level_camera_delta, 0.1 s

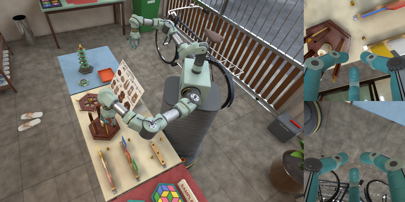R -89 935 1449, 0 100 0, -31 0 95, 24, tips 0 -20 147, 17 10 147, -17 10 147. L -192 956 640, 0 100 1, 61 1 -79, 23, tips 0 20 147, 17 -10 146, -17 -10 146. Base. Camera 1241, 5 76 65, 100 -7 0

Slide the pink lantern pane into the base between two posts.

R500500500500500500501t500500500i500500500m500500500 L504499434500492500501t500501500i501499500m499500500 B500500500
